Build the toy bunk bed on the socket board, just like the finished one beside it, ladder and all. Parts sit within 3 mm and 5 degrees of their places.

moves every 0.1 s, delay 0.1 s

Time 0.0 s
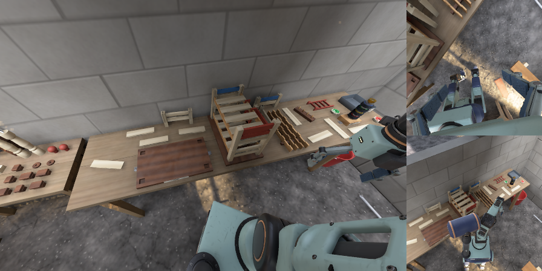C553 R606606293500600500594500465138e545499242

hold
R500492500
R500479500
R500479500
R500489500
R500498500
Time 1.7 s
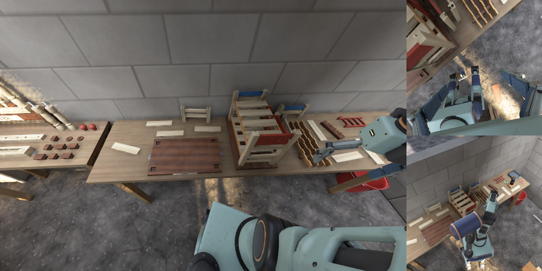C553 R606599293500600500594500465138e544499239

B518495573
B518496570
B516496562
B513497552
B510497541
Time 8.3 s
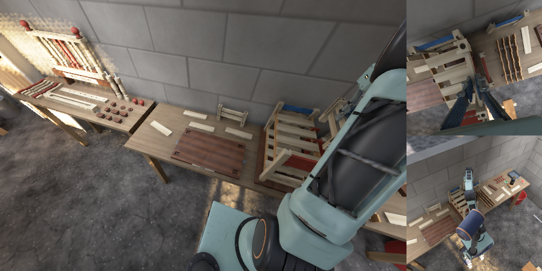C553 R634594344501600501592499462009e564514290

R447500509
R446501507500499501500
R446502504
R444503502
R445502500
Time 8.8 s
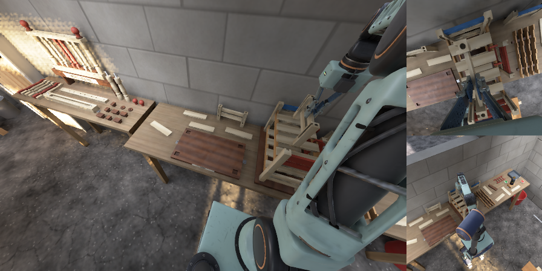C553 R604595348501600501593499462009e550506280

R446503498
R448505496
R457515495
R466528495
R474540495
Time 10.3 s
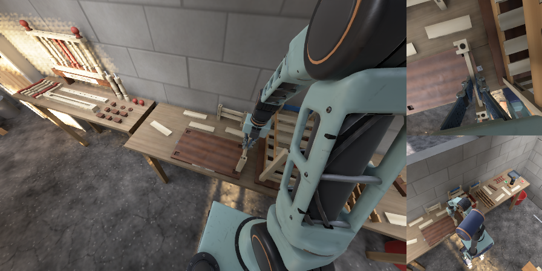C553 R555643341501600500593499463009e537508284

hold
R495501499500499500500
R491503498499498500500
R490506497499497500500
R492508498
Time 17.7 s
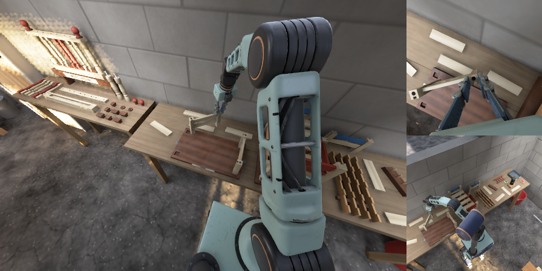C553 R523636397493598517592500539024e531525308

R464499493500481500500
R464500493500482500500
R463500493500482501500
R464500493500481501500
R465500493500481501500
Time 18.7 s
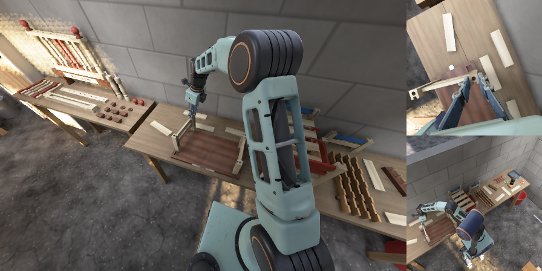C553 R484636390483598508545500589024e524528310

R485505497500492501500
hold
hold
hold
R498504499499499500500
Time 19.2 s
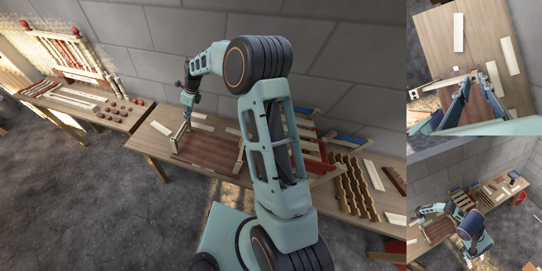C553 R479638389482598507536500593024e522531312

R496508499499497499500
R496511499
R497511499500499500500
R499511499
R500509500
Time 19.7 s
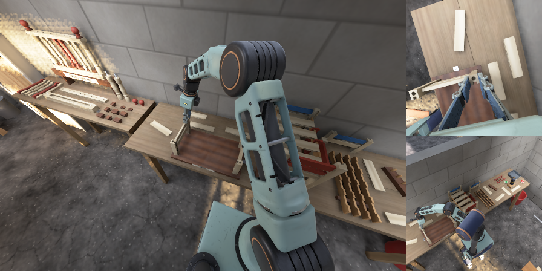C553 R477643389483598506533500594024e521533313

R500505500
hold
hold
R500501500500499500517
hold
hold
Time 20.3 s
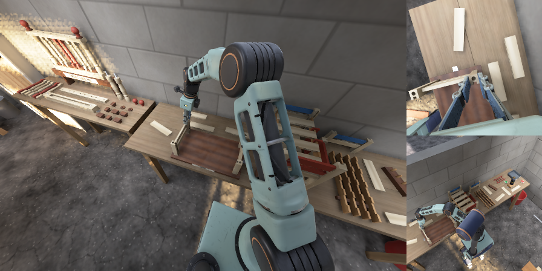C553 R477644389483598506533500595025e521534314

R500501500
hold
hold
hold
hold
R500489500500500500483
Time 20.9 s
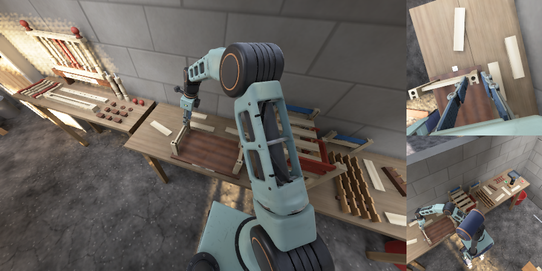C553 R477644389482598506532500595041e521534314

R502478499
R512474495
R524479491
R538484486
R548488482
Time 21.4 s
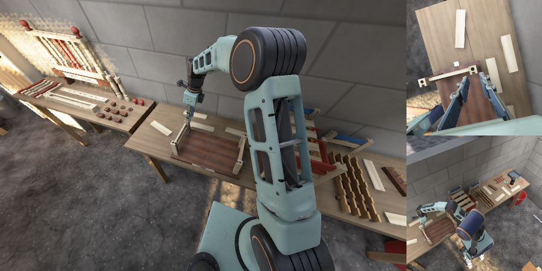C553 R484634386482598506532500595025e525528309

R552490480
R552490480
R551490480e520482479
R552490480e518484478
R553490480e518486479
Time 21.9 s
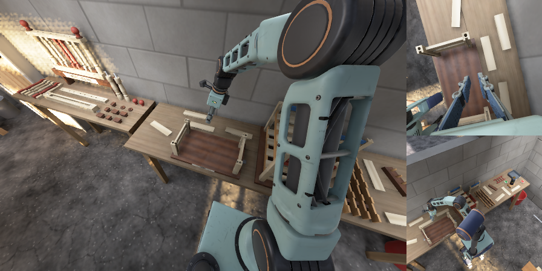C553 R512629375482598506532500595024e539516298

R552491481
R553491480499502499500
R552491480499504499500
R552490480499507499500
R551490480499509499500
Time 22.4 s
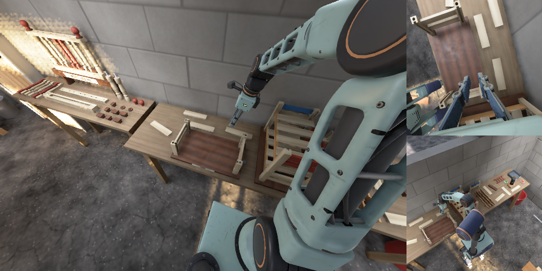C553 R540624364483598507536500593024e548509286

R552491480499512498500
R553491480499514498500
R552491481498516498500
R552491480498516498500
R553493480498516498500
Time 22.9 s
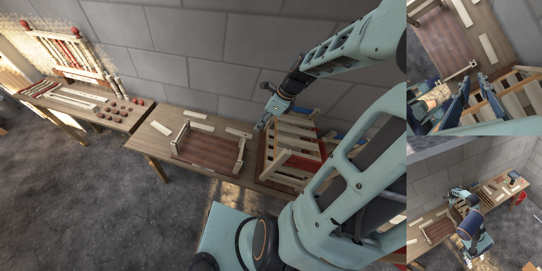C553 R568618353487599509558500581024e552505276

R553495479498517498500
R552497481498516498500
R553497480498515498500
R554497479498515498500
R552497480499515499500
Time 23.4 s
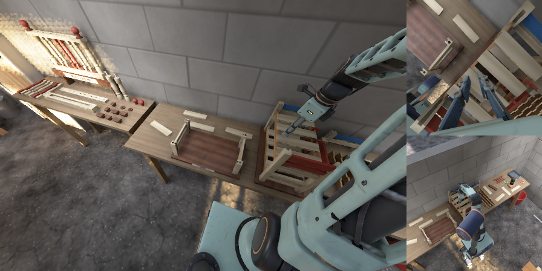C553 R597616342492599509580501560024e557504272

R553498479499516499500
R553499480498516498500
R553500480498515498500
R552501480498515499500
R553501479498516499500
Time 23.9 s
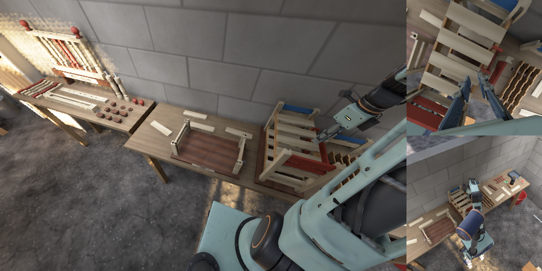C553 R625615330496600508594501535024e565507274

R553503480498516499500
R549510481498515499500
R548520482498514499500e526519515
R544529484499512499500
R541535485499512499500
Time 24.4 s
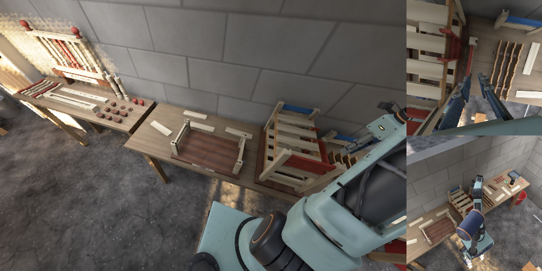C553 R652621320499600505600501508024e579515280

R539537484499512499500
R540538484499512499500
R540538485498511499500
R539537485499511499500
R539537485499511499500
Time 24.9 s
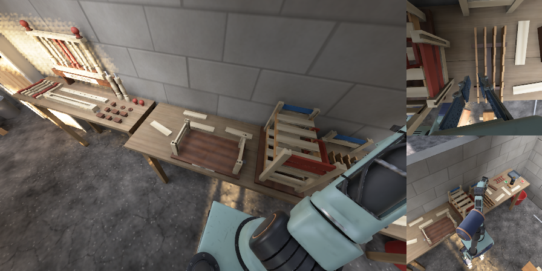C553 R674641311499600502599501486024e597531286

R539536485499511499500
R535533487499510500500
R528527489499509499500
R516515494500505499500
R506505499
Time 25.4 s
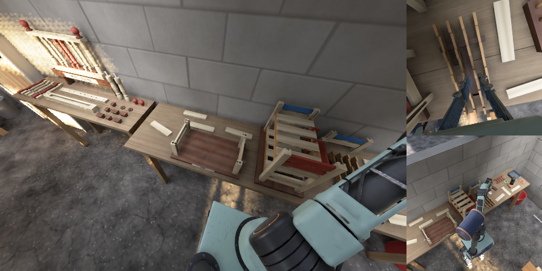C553 R691658304499600500595501468024e613552286

hold
hold
R498513501500501499500
R497526501
R497529501
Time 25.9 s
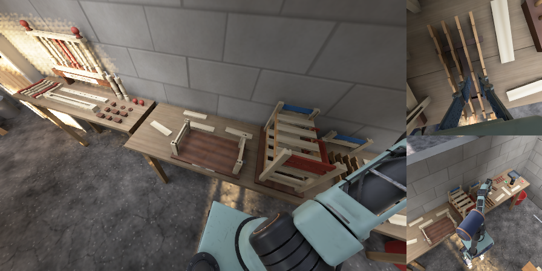C553 R692662304500600500594500467024e614554286

R499521501
R500511500
hold
hold
R500499500500500500476
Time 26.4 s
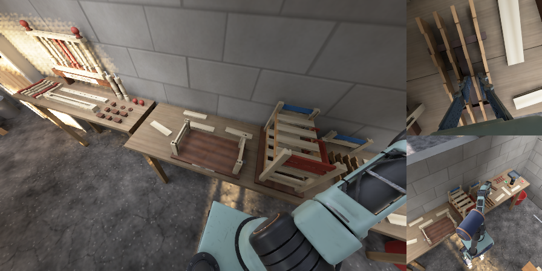C553 R691670304500600500594500467024e615559287

hold
hold
R500500500
hold
hold
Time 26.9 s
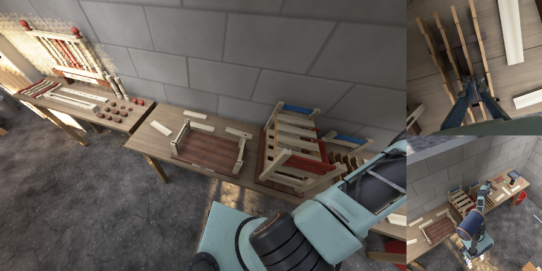C553 R691670304500600500594500467007e615558287

hold
hold
R500493500
R499484500
R495473503
R488466506e485475505
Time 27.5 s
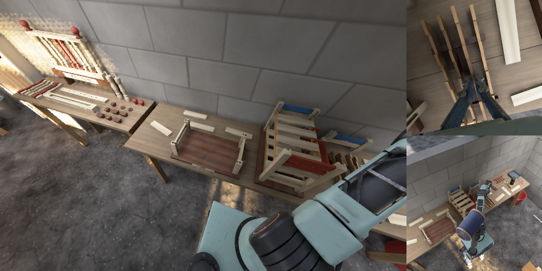C553 R691665304500600501594500467007e614556287

R480461510
R472459514
R469458514
R468458515
R468459514
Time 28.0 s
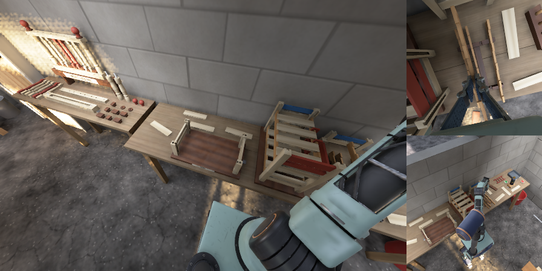C553 R678644311501600501594499467007e602538289

R468459514
R468458513
R468458512
R467457512
R467459511
